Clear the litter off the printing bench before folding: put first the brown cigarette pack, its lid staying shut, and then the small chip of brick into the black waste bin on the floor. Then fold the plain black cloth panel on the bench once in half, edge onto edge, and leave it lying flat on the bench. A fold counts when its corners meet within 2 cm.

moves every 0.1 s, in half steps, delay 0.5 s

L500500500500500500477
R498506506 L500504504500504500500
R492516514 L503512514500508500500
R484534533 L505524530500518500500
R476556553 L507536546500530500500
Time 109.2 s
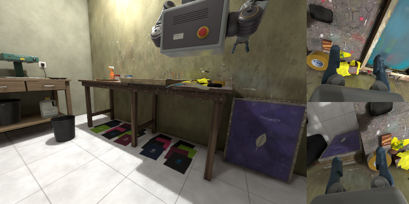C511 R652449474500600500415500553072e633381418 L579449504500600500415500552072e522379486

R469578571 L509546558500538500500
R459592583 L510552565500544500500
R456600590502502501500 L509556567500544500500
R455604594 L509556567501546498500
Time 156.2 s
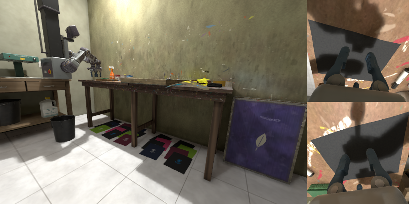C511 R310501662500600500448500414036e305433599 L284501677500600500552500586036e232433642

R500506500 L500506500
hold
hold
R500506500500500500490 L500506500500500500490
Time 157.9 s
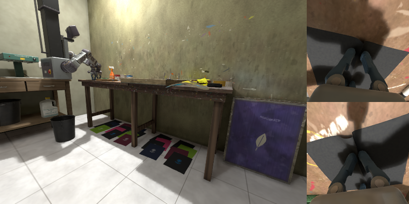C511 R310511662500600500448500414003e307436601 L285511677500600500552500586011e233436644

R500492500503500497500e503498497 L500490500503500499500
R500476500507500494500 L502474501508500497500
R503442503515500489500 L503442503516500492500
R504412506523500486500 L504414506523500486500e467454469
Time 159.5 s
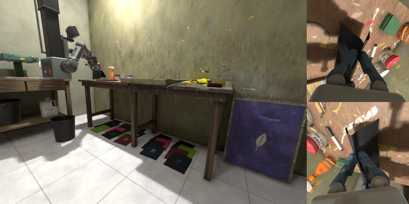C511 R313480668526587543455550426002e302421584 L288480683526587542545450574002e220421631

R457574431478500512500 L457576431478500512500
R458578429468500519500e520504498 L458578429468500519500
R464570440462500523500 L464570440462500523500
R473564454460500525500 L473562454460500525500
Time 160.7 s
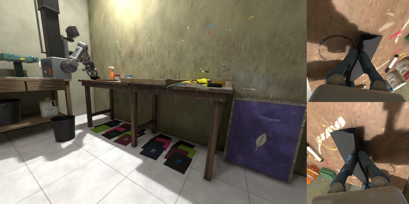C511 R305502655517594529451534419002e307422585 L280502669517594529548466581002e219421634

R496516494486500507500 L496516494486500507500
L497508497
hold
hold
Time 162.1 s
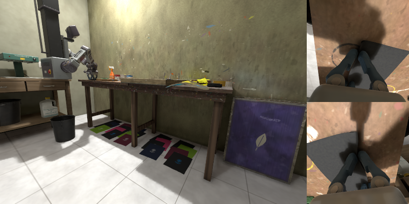C511 R303511650500600500449500414007e309430594 L278511665500600500551500586005e225429642

R502454501 L499454502
R504438500500500500540 L498440504500500500540
R509428499500500500540 L497430507500500500540
R515418500500500500540 L492418514500500500540
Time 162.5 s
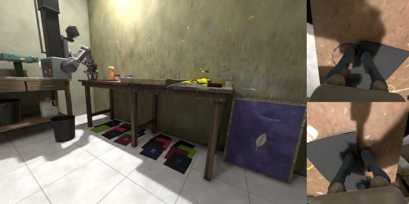C511 R303511650500600500449500414016e309429594 L278511665500600500551500586015e225428642

R522408500500500500540 L488406519500500500540
R522412500500500500540 L487412521500500500540
R520430499500500500533 L491430516500500500540
R513456499 L494456510499500502536
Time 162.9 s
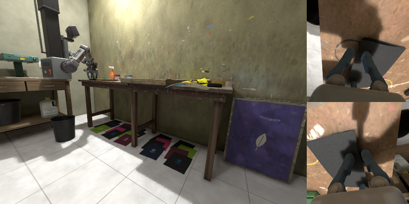C511 R303505650500600500449500414017e308427591 L278505665500600500551500586016e224426640

R507478499 L498476506
hold
R500498500
hold
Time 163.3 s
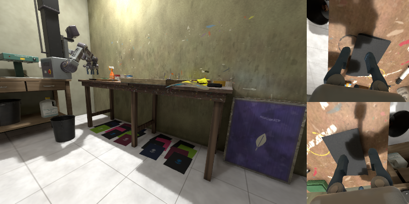C511 R306490650500600500449500414048e305423587 L276490668500600500551500586036e221423635

hold
hold
hold
hold
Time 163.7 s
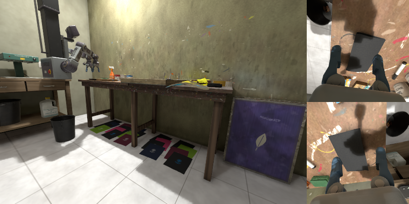C511 R308484650500600500449500414072e303422586 L275484669500600500551500586072e221422633

hold
hold
hold
hold
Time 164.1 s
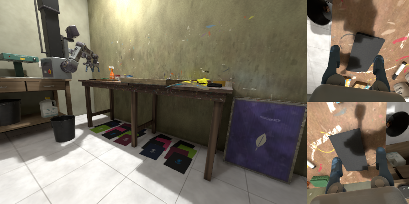C511 R308484650500600500449500414072e303422586 L275484669500600500551500586072e221422633

hold
hold
hold
hold
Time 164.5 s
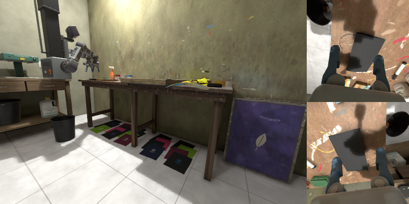C511 R308484650500600500449500414072e303422586 L275484669500600500551500586072e221422633

done
